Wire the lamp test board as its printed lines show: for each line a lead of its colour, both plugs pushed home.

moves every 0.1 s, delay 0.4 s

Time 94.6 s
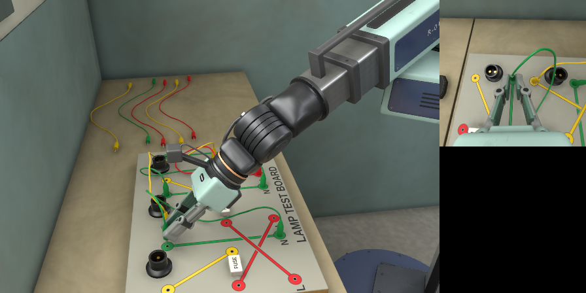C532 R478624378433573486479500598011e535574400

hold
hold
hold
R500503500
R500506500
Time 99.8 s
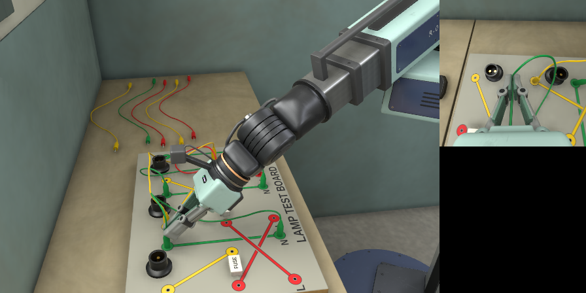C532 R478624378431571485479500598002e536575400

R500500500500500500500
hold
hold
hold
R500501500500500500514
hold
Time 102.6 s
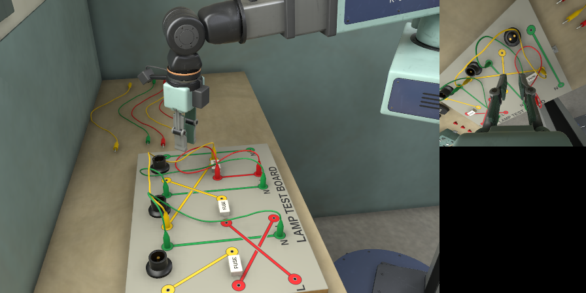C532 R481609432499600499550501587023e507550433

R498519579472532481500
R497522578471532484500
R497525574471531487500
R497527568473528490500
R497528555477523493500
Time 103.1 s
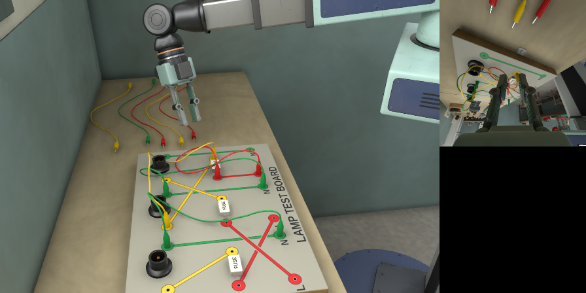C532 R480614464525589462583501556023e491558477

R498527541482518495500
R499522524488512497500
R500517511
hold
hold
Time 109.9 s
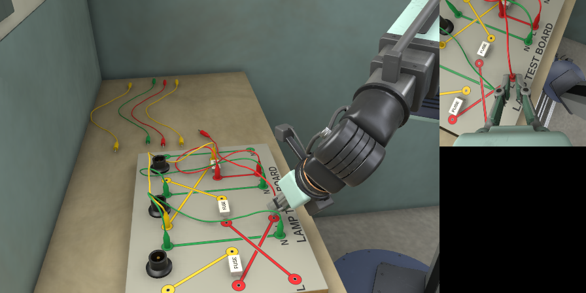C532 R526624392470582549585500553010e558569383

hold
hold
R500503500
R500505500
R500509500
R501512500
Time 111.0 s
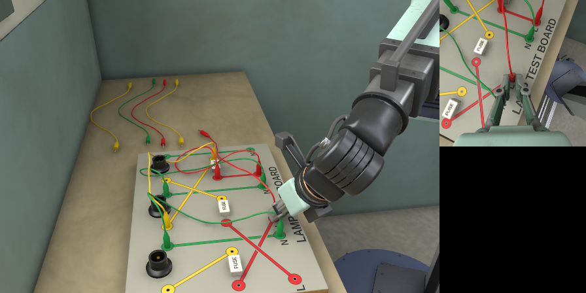C532 R526627392469582549585500553010e558572383

R500501500
R500500500
hold
hold
R500500500500500500510
hold
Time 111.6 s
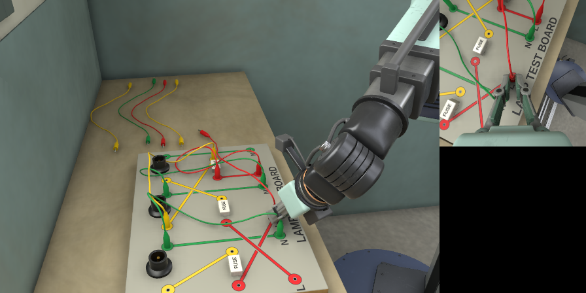C532 R526628392469581549585500553010e558574383

hold
hold
hold
hold
hold
R500494499
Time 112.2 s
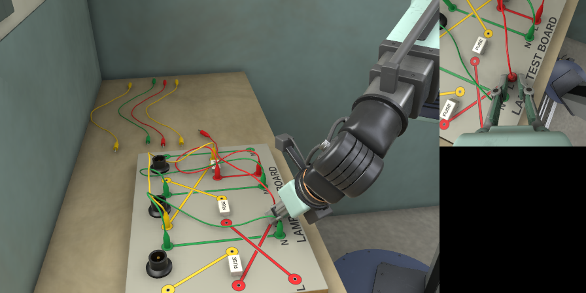C532 R526628392469582549585500553019e558573383

R500486498
R498473497498497498500
R494464498495493496500
R484462504489484492500
R474466511485475487500
R465475520481466481500
R460484527481460477500
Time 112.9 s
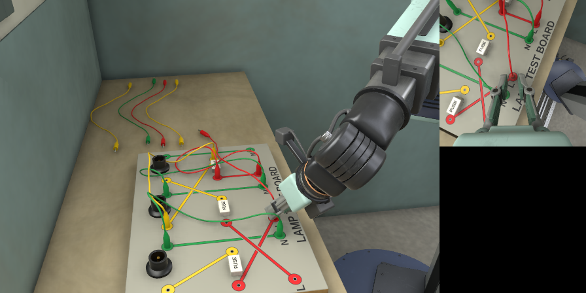C532 R526623392470582548584500554021e558570383

R460491534482456474500
R463494539485452473500
R468495544489449471500
R473494550493446470500
R479495556498443470500
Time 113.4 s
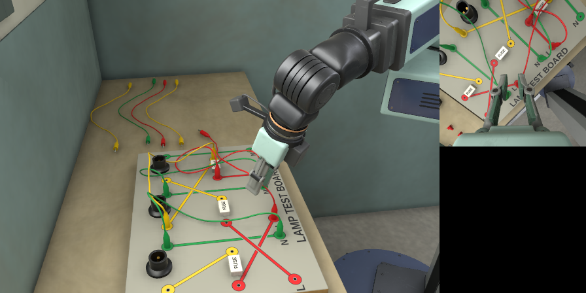C532 R515612398478596518558498581021e549555400

R484496561503441470500
R488497564507440472500
R490498565512440474500
R491500567516440476500
R491502567520440479500
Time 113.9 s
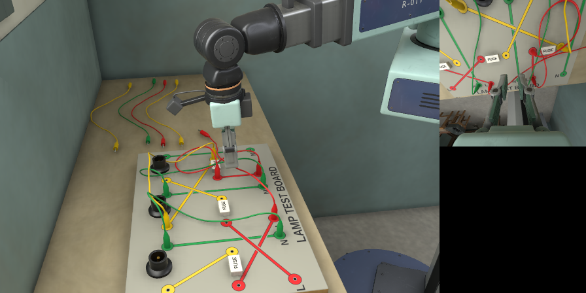C532 R503610417512599502491499600021e522551422

R490505568523440483500
R489508567526439487500
R489512566528439492500
R488515565529439496500
R487518563528440500500
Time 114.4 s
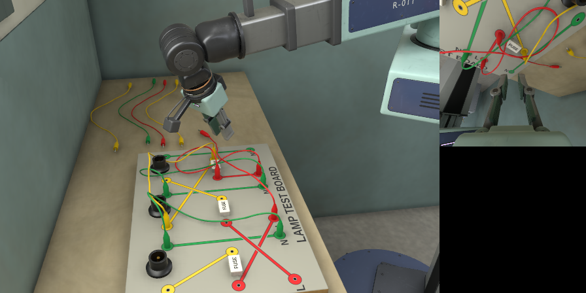C532 R499610442529588537422500562021e506555428

R486522560524441503500
R487524551517447504500
R489526540507456502500
R492524528500468499500
R495520517494480497500
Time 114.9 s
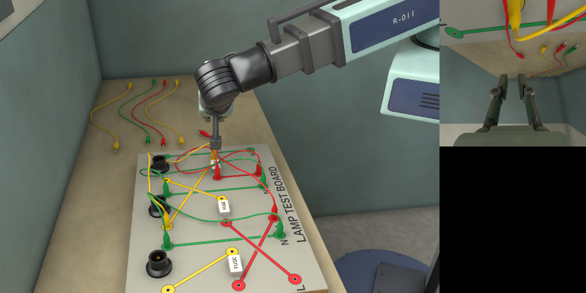C532 R495616469490566575401499487021e521569431

R497513508493489496500
R498507503
hold
hold
hold
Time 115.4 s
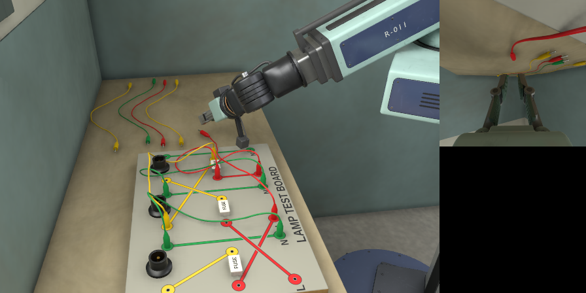C532 R491626483455561565418501442021e539580448

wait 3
R499504501
R498508502500498500500
R497516504500497500500
R496521505500496500500
R496524505500496500500
R496522504
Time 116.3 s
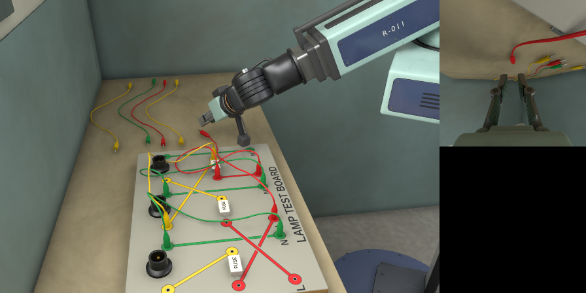C532 R490627484454564561420500440021e539579451

R498517502
R499511501500499500479
hold
hold
hold
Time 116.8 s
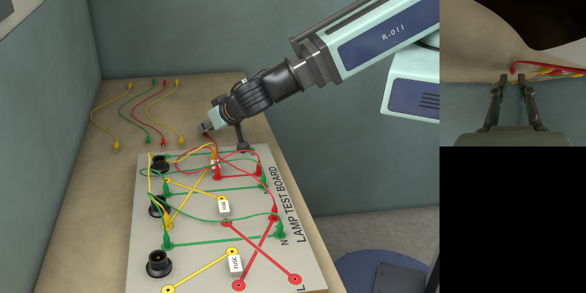C532 R489634485451564559423500437021e538586453

hold
hold
hold
hold
R501494499500501500500
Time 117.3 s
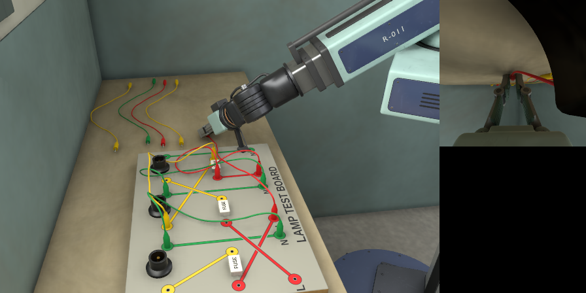C532 R489637485451564559424500436011e538588454

R501486497499503499500
R502472489496508497500
R504461479492514494500
R507453465486524492500
R510451451480532490500
R513452438474539490500
R514454427470544491500
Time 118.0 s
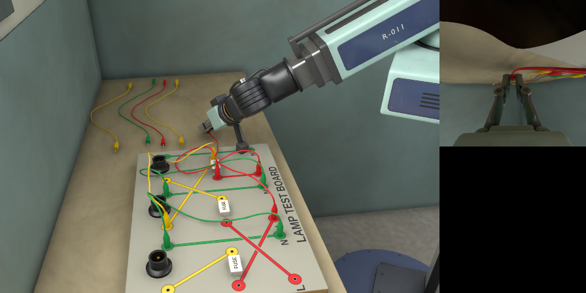C532 R489632484454566560421500439010e538585453

R515459420468548494500
R515465416467550497500
R515472413468552502500
R514478411469553506500
R514485410472553510500
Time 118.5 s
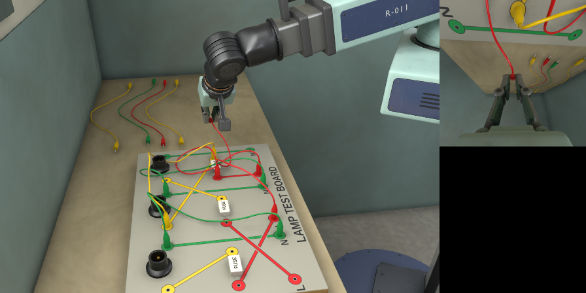C532 R493614463489586549402498482010e525562441

R513491409474553513500
R512497409477553517500
R512501409479553520500
R512505412482552522500
R511507415485551524500
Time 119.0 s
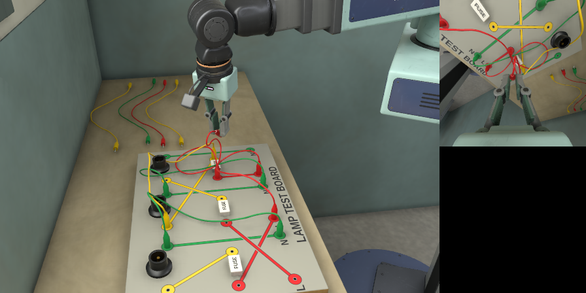C532 R499604429504599511413498549010e520546431

R510510419489548525500
R510512421493547525500
R510515423496545525500
R510517424499545525500
R510521428501542523500
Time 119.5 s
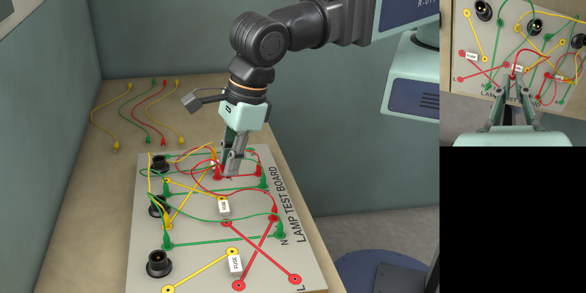C532 R503604395476597494466498594010e536546414

R509525437502537520500
R507528451503529515500
R505529469502519510500
R503527483502511506500
R501522493
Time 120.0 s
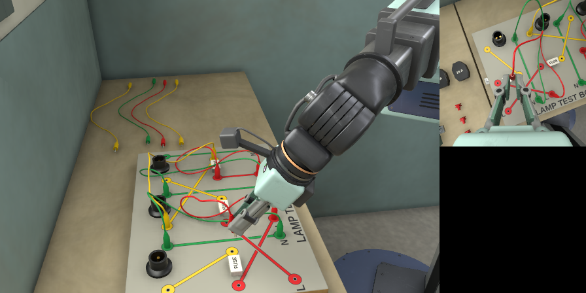C532 R507611365448584516526498597010e551557379

R500515498
hold
R500503500
hold
hold
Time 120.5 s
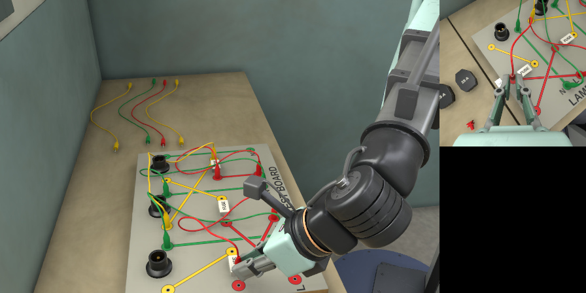C532 R508621355443576530547500588010e554571358

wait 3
R501502500
R501503500
R501506500
R500508500
R500508500
R500507500
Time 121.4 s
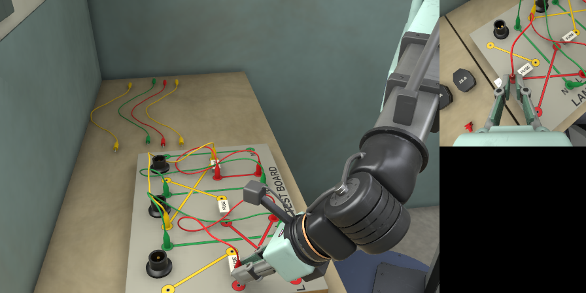C532 R508623355443576530547500588010e554573358

hold
hold
hold
R500504500
R500506500
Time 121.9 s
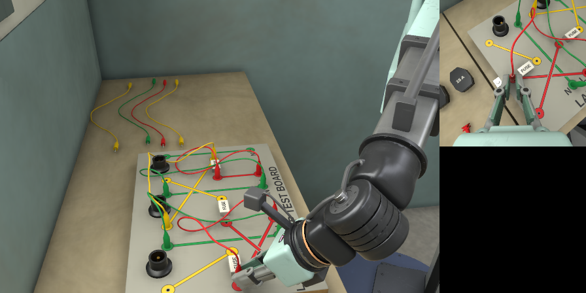C532 R508625355443576530547500588010e554575357

R500510500
R500512500
R501512500
R500512500
R500512501499501498500
R500510501
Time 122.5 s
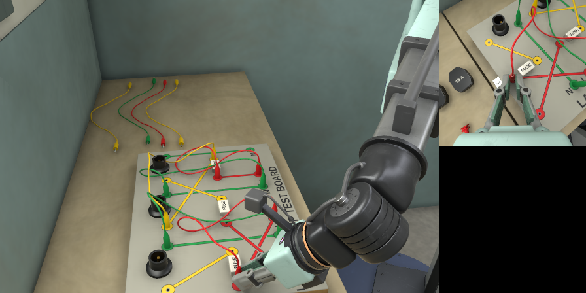C532 R508627355442576530547500588010e554576357

R500505501
R500501501
hold
hold
hold
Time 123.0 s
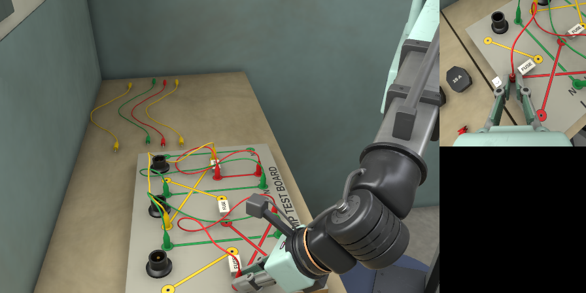C532 R508628355442575531547501588010e555578357

R500500500500500500500
hold
hold
hold
R500500500500500500510
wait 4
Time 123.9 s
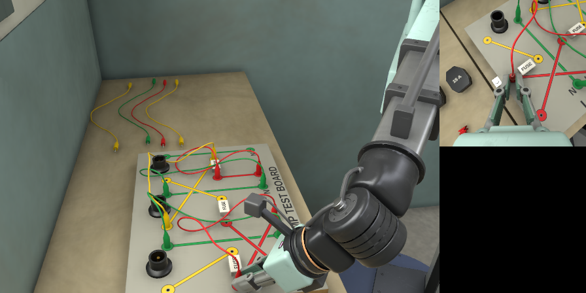C532 R508628355443576530547501588010e554577357

hold
R501493500500500499500
R503485500
R503472504499501497500
R503462511498503495500
R498457526495506491500
R493458542492509487500
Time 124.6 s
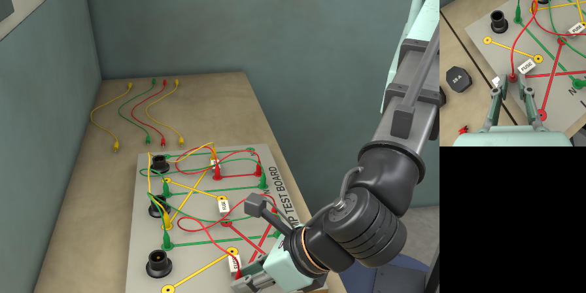C532 R508628355443576530547501588021e554577357

R486466560489512483500
R481474573486515479500
R478482581483516478500
R477487584482517477500
R476491585480517478500
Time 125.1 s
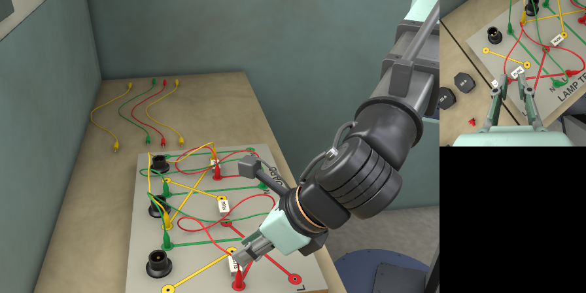C532 R509615361451582529552500586021e551563364

R476494585479517479500
R475497585478517480500
R475500585477517481500
R475503585476517482500
R474506585476517483500
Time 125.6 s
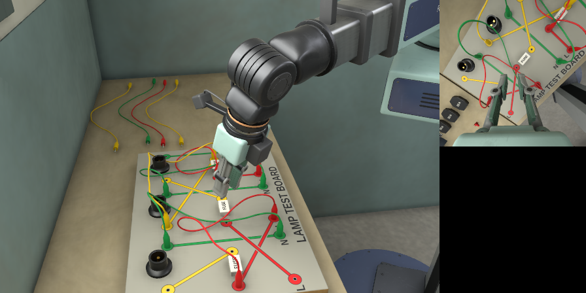C532 R502607388479596518567500574021e531549396

R474509585475517484500
R474512584475518485500
R474516583474517487500
R475519583474517488500
R475523582474517490500
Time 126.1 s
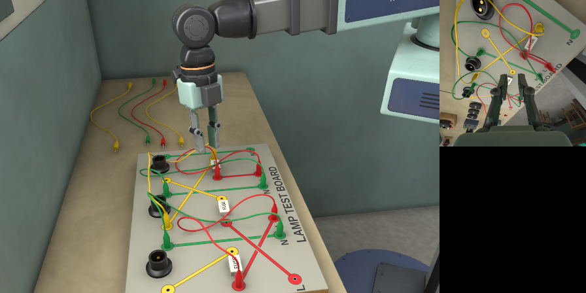C532 R492607421507599489582500557021e510549438

R475526581474517491500
R475529577474516493500
R477532572475515494500
R481533559479512496500
R485531544484509497500
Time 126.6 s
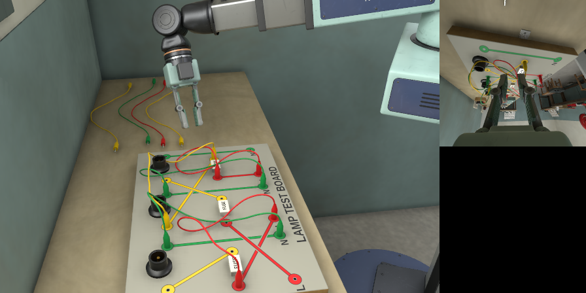C532 R481613457518584448594500534021e495561483

R491525526490506498500
R495518512
R498511504
hold
hold
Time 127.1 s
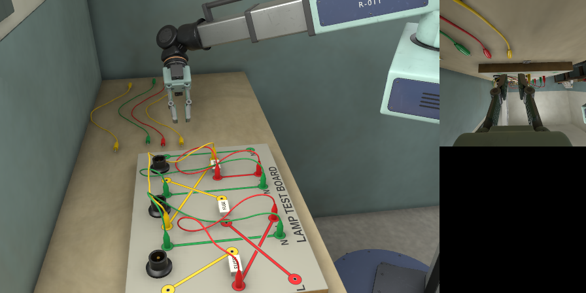C532 R473625484512561422599500515021e488583519

hold
hold
hold
hold
R501502496
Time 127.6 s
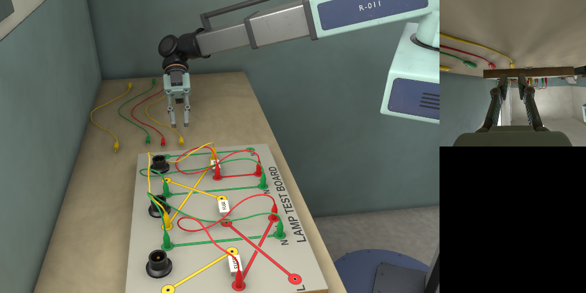C532 R471630487510557419599500512021e487589523

R501505492
R502510486
R502515483
R502517483
R502517486
R501513492
R500509496500500500479
hold
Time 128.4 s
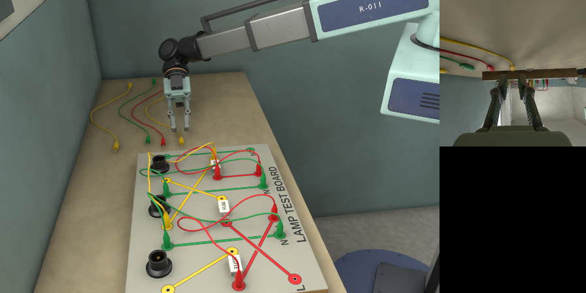C532 R472632484510558419599500512021e487591520

hold
hold
hold
hold
hold
